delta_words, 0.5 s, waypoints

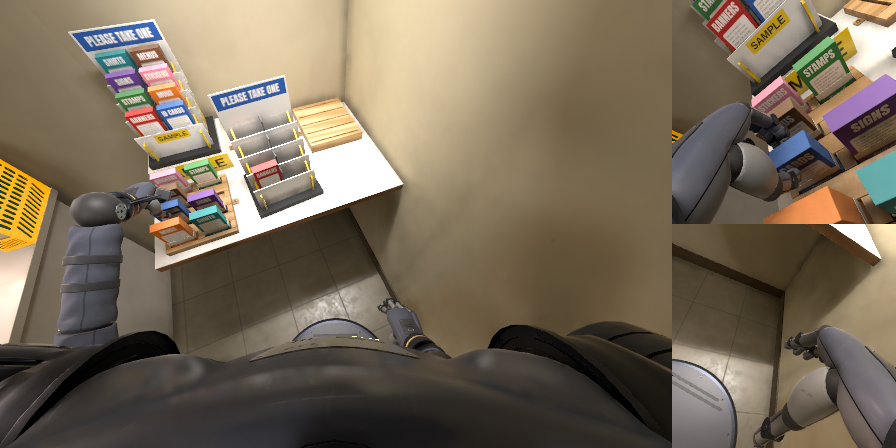R 141 685 59, -11 99 -6, -9 5 99, 96, tips 15 -12 123, 21 106 124, 4 106 125, -13 107 122, -28 104 102. L -489 537 361, -6 99 13, 38 14 -91, 24, tips 15 -26 124, 24 -66 126, 6 -65 126, -10 -40 66, -21 -39 59. Base. Camera 1436, 0 87 50, 100 0 0

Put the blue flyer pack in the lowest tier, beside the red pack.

R right 0i500500500r500500500 L right 1 up 7 close 18t501487497i499507499m500508498r500500497l500500498 B500500500
